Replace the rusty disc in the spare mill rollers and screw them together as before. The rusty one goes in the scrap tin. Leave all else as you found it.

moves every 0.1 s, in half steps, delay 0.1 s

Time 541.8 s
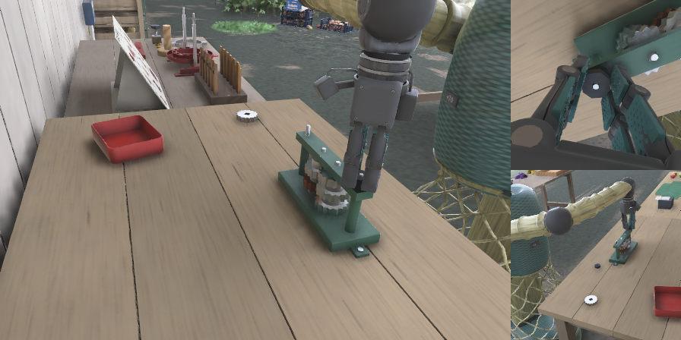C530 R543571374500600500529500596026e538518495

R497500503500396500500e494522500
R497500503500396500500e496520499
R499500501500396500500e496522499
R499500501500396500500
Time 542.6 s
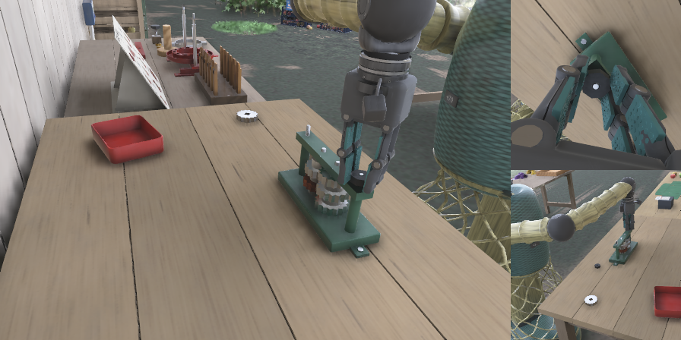C530 R543571374500600500420500560026e536525494

R499500501500502500515
hold
R499500501
hold
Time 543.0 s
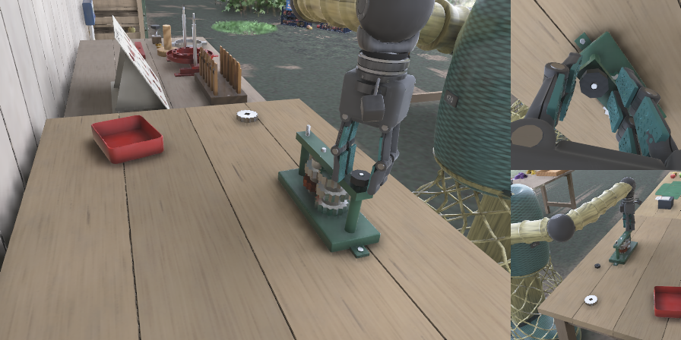C530 R542571374500600500420500560042e536525494

R501500499500512500500
R500500500500552500500e501492501
R500500500500588500500e501488501
R500500500500602500500
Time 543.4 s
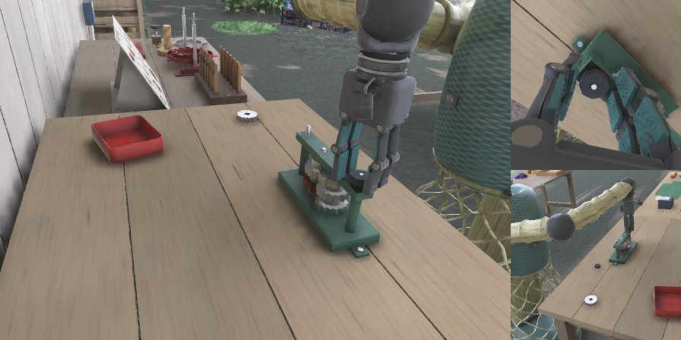C530 R542571374500600500431500573042e537524494

R501500499500604500500e504480501
R501498501500604500500
R501500501500604500500e504480501
R500498500500606500500e504482501
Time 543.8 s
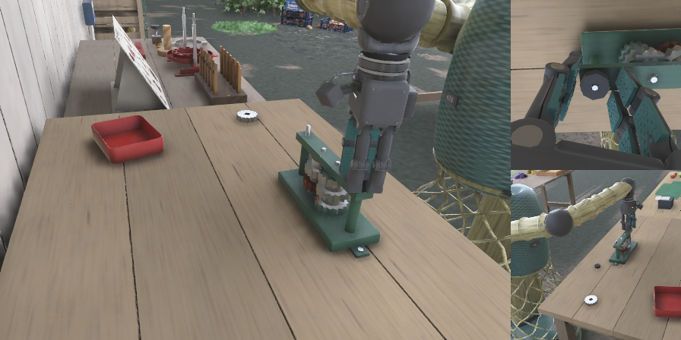C530 R542571374500600500511500599042e537520495

R501500499500606500500
R500500500500604500500e507474501
R500498500500604500500e506478503
R500498500499604499500
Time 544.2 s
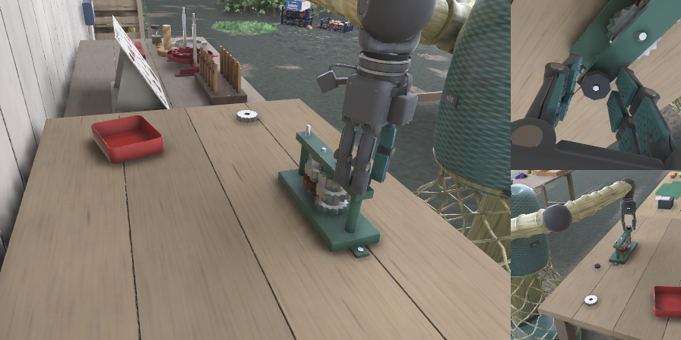C530 R542571374500600500578500562042e539515495

R500500500499604499500e508472500
R501500501501604499500e510474498
R500500500501604499500e511472497
R500498500500606500500e513466498
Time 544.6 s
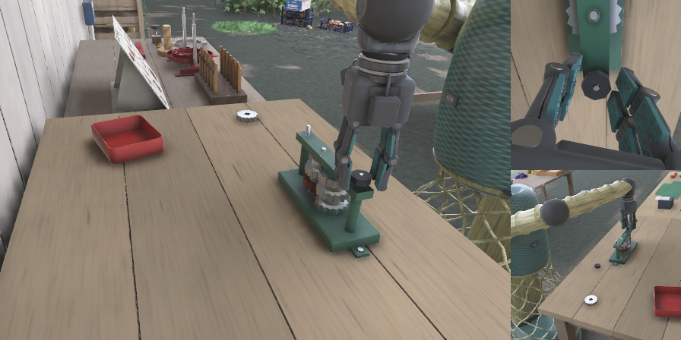C530 R542571374501600500599500489042e541509495

R503498500500606500500e513468498
R501500501500604500500
R500500500500604500500e517464497
R500498500500604500500
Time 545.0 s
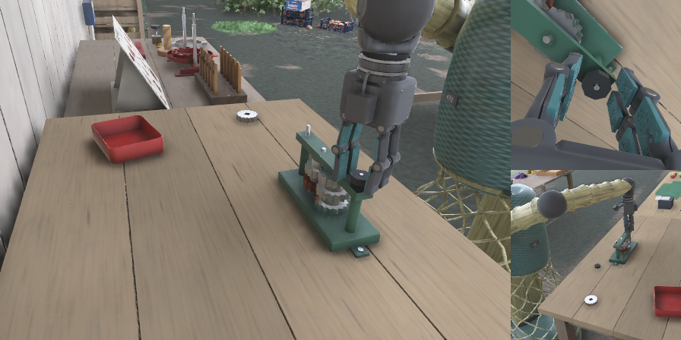C530 R542571374500600500562500421042e544501494

R500500500501604499500e520466494
R500498500501604499500e520466494
R501500499500604500500e522462494
R501500499500604500500
